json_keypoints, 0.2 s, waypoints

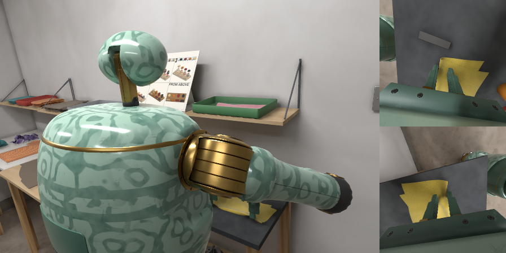R 431 -134 28, 0 0 -100, -100 1 0, 23. L 432 49 24, 0 1 -100, 100 0 0, 23. Base. Camera -308 -470 613, 74 61 -28, 61 -79 -9
{"right": {"points": [431.8, -133.8, 148.1, 452.8, -134.3, 28.0, 409.6, -134.0, 28.2]}, "left": {"points": [432.3, 48.2, 143.7, 453.9, 49.0, 23.7, 410.7, 49.2, 23.7]}, "base": [0.0, 0.0, 0.000]}

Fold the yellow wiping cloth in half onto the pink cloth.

{"right": {"points": [427.3, -133.0, 151.6, 452.5, -132.8, 31.6, 402.3, -132.5, 31.6]}, "left": {"points": [427.3, 49.8, 151.2, 454.3, 51.3, 31.2, 400.1, 50.1, 31.2]}, "base": [0.0, -0.1, 0.000]}
